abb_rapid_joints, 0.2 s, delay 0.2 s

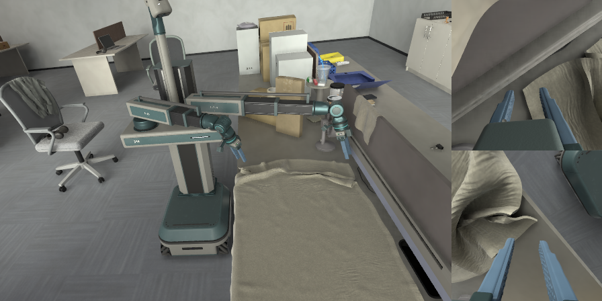R joints -60 79 71 18 -81 -77, 280 375 66, -20 28 -94, -71 -70 -6, 37. L joints 73 146 148 8 -71 -14, 301 901 65, 22 27 -94, 86 -50 6, 39. Torso joints 551. Camera 1442 432 848, -84 -9 -53, -5 99 -10
T_ROB_R: MoveAbsJ [-59.9,78.8,71.4,18.5,-81.5,-76.8], vmax, fine, tool0;
T_ROB_R: g_MoveTo 37.4;
T_ROB_L: MoveAbsJ [73.3,145.8,148.0,7.9,-71.2,-14.1], vmax, fine, tool0;
T_ROB_L: g_MoveTo 38.6;
Set_torso [550.9];

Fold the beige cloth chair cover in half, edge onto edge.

T_ROB_R: MoveAbsJ [-59.5,85.4,78.1,18.6,-85.2,-85.7], vmax, fine, tool0;
T_ROB_L: MoveAbsJ [73.2,146.1,148.3,7.9,-71.2,-14.0], vmax, fine, tool0;
